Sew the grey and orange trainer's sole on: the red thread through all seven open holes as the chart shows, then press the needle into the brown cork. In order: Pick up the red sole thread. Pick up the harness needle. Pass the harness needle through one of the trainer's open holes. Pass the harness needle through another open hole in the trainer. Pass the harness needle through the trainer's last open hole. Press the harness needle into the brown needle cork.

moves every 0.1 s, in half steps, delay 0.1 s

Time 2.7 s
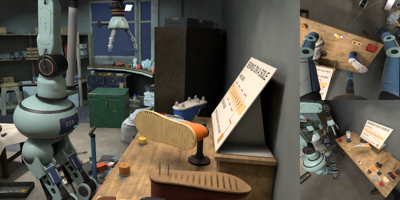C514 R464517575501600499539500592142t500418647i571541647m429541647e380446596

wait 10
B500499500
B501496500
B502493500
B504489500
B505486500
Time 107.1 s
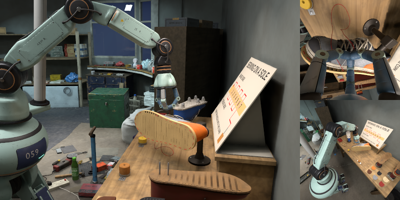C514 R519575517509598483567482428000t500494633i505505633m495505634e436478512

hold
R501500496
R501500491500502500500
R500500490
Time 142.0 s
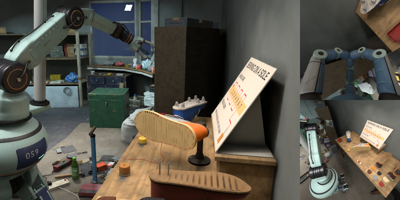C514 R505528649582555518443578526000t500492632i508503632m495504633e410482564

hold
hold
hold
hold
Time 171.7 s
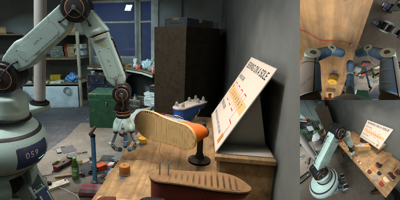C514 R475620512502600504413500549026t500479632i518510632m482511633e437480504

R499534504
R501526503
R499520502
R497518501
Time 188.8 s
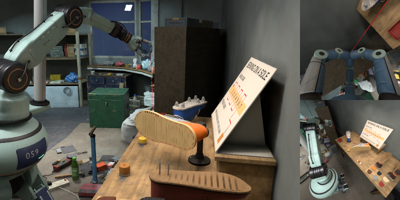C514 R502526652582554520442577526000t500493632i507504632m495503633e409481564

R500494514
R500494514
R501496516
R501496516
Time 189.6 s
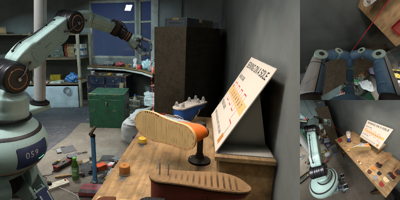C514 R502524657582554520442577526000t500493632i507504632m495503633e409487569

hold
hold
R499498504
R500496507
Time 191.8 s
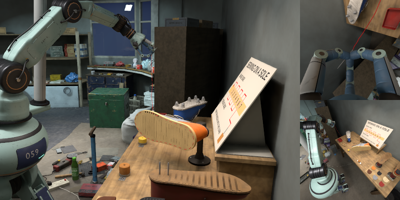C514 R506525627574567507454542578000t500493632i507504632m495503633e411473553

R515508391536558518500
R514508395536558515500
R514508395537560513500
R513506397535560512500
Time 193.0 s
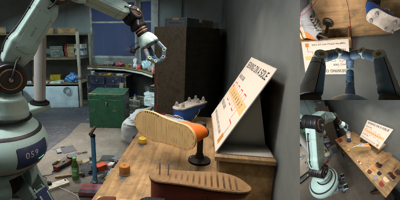C514 R514531559551584483574468559000t500493632i507504632m495503633e411460524

R512506409528564498500
R512510409527564497500
R512520409526566498500
R510532412524566500500
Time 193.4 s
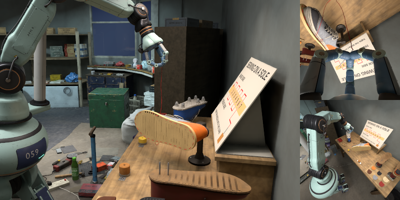C514 R516534539543588479590458510000t500493632i507504632m495503633e413460518

R507552422522566500500
R505572433519568504500
R503590453520568506500
R500604468517564507500
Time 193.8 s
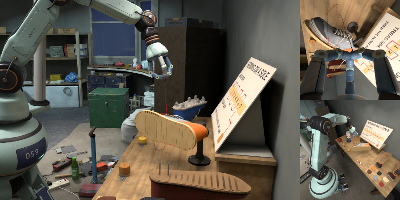C514 R517549524529593476583463458000t500493632i507504632m495503633e421465515

R497606483513548506500
R496596492507530505500
R493578495503514502500
R497556498
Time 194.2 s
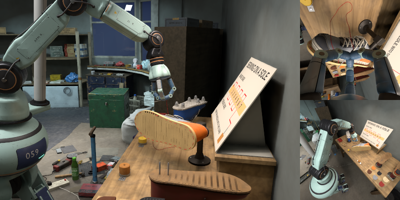C514 R516570522519595476570470435000t500493632i507504632m495503633e430472516

R497530498
R498510499
hold
hold
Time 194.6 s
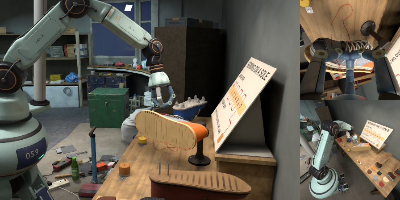C514 R516574522519595476570470436000t500493632i507504632m495503633e431473516

hold
hold
hold
hold
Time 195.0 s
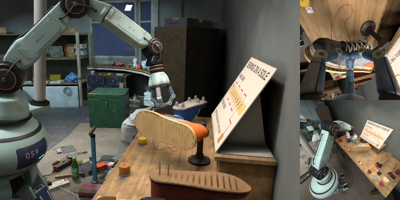C514 R516574522519595476570470436000t500493632i507504632m495503633e431473516

hold
hold
hold
hold
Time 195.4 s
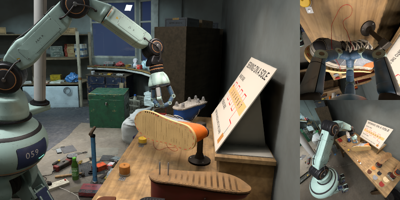C514 R516574522519595476570470436000t500493632i507504632m495503633e431473516

hold
hold
hold
hold
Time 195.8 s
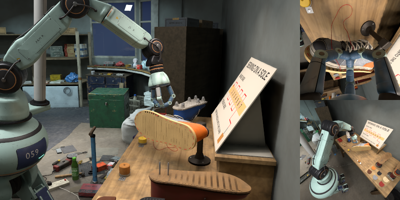C514 R516574522519595476570470436000t500493632i507504632m495503633e431473516

hold
R498502492500502500500
R496502485501502498500
R495502487
R496502492
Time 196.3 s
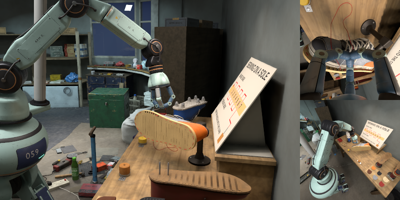C514 R515575519519595476570470435000t500493632i507504632m495503633e430473515

R497504493
R497504493
R496504492
R496504492
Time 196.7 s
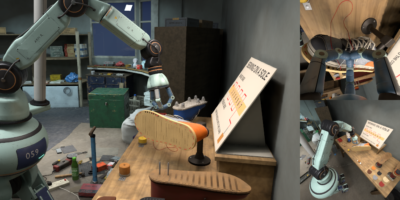C514 R514575518519595476570469435000t500493632i507504632m495503633e430472514

R494502491
R491498492
R485498487
R479498481
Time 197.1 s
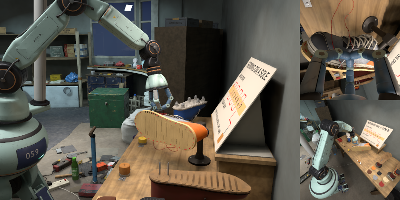C514 R512576516519595476570469435000t500493632i507504632m495503633e428471513

R476498479
R476500479
R481500482
R485500487
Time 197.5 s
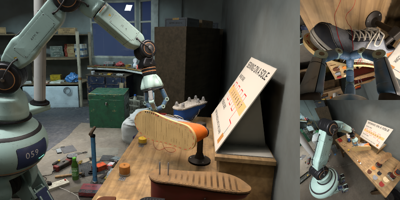C514 R507575511520595476570469435000t500493632i507504632m495503633e425468511

R493500493
hold
hold
hold
Rt500502499i496498498m503498497
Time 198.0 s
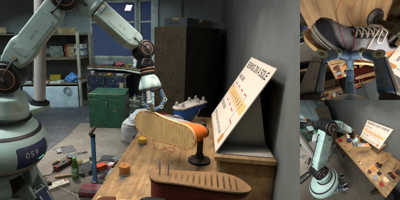C514 R506575510519595476570469435000t500493632i507504632m495503633e424467510

R500496500501500498500t500498499i500501499m499501498
R497480498505500489500t500494500i504503500m494503500
R488468492508498478500t500493501i505504501m493504500
R462478467508498474500t500495500
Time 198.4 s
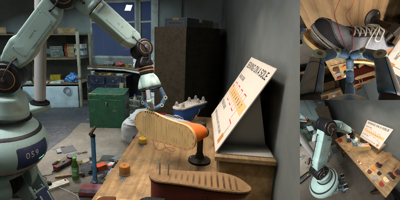C514 R506572509527594479567466434007t500487633i510506632m490505632e419463508

R444500447508498474500t500498500
R461524461506498480500
R490536490505498486500i501500500
R502528504
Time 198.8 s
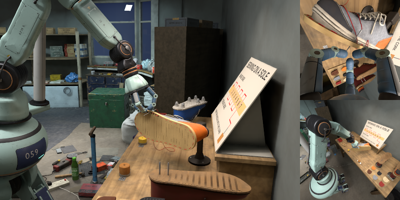C514 R498575502542589484562459434013t500485633i512507633m487507633e412458504

hold
hold
hold
Ri502499501
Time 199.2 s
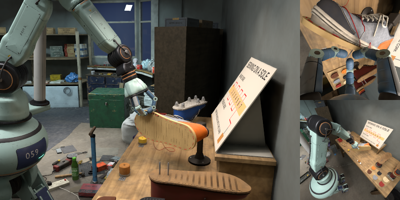C514 R498576503543589485562459434013t500485633i511508632m487507633e412458504

Rt500505500i498497501m504498500
R501502503i497497501
Rt500505500i497497501m505498500
R499502502t500505500i497496501m505497500
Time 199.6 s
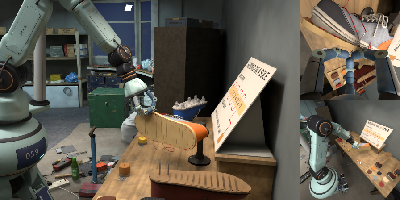C514 R498576503543589485562458434004t500490633i508506632m491505633e412458504

Rt500505500i497496501m504497500
Rt500505499i497496500m504497499
Rt500502498i498497498m503498497
Rt500503496i496496495m505497495
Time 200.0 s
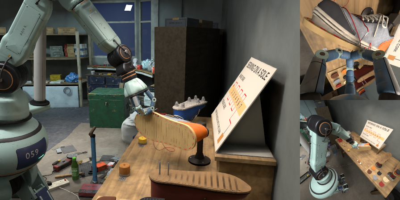C514 R498576503543589485562458434000t500493634i506505634m493504634e412458504

hold
Rt500505497i495495496m507497496
R496500495497502505500
R489498488493504510500
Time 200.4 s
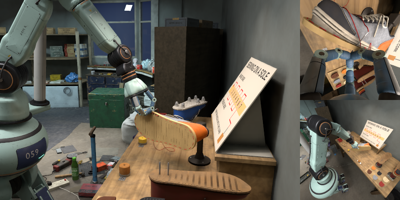C514 R498577503542589483562459434000t500493633i506505633m493504633e412459504

R483496483491508516500
R479494478491510520500
R478494480492508519500
R479496481493506514500
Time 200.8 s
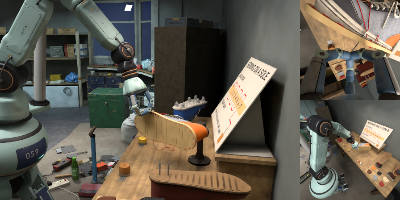C514 R493576498529593476563463432000t500493633i506505633m493504634e413459504

R476498479
R472498478
R470500491499500502500
R470502508
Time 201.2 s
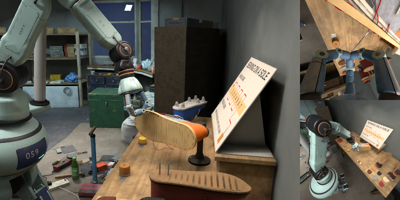C514 R488575494525593474564463432000t500493633i506505633m493504633e411458503

R481500514
R491500506
hold
hold
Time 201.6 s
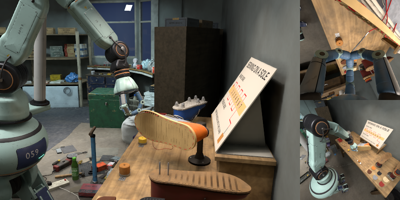C514 R484575496525593473564463432000t500493633i506505633m493504633e408456504

hold
R506502509
R512506518
R514504519
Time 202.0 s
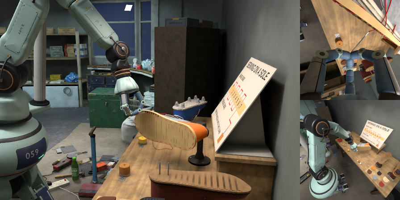C514 R486576498525593473564464432000t500493633i506505633m493504633e410457505

R514502515
R519500515501500498500
R524498521m506497496
R532498527502498497500i496496496
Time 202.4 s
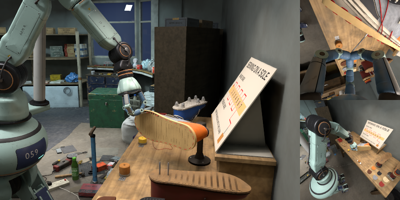C514 R487576500525593473564464432000t500493633i505505633m493504634e411458505

R536498529i497496496
R534498528
R529496525502500497500t500504497m506497496
R521498519t500504498i498496497
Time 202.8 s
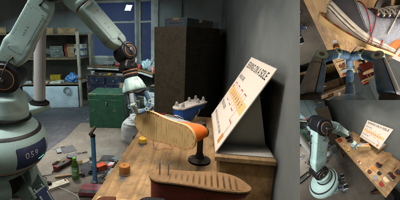C514 R493576505526593474564464432000t500493633i504505633m492504634e415460507

hold
hold
hold
R516496509i499496497
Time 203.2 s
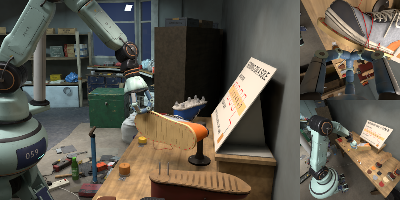C514 R494576506526593475564464432000t500493633i504505633m492504634e415460508

R521494512m505498497
R516496511
hold
R508498506
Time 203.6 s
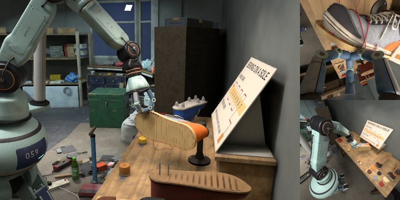C514 R496576507526593475564464432000t500493634i505506633m492504634e416461508

hold
hold
hold
R489496488499496502500t500505497i497496497m507497496
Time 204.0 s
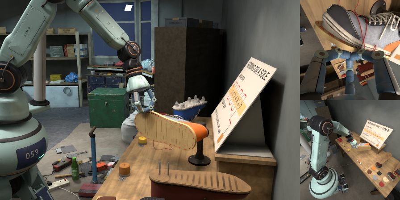C514 R496575507526593475564464432000t500492634i504506633m492504634e416461508

R474492475498486506500t500507495i495494495m510495493
R474490475492462519500t500508494i494493493m510495492
R484492481486436531500t500507495i495494494m509495493
R489494488485422536500t500505496i497495496m507497495
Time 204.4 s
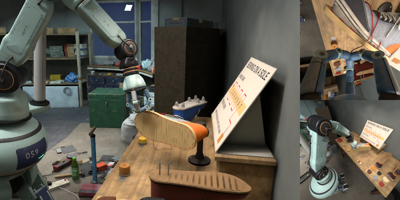C514 R491574502522594475580468449000t500493634i505506633m493504634e413459506

R489494488489418536500
R487492486492416536500
R487492486497416537500
R489492488501414534500
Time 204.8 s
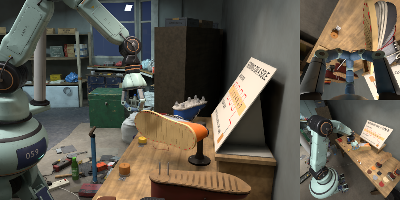C514 R488572499509597479599494516000t500493634i505506632m493504634e414459504

R490492486504414532500
R490490486509414528500
R489490488514414529500
R489490488516414526500
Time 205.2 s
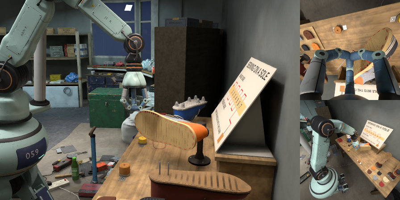C514 R485570497498599487567511573000t500493634i505506632m493504634e415460502

R489494485521414522500
R489500485525414520500
R492506487527416517500
R497512491531418512500
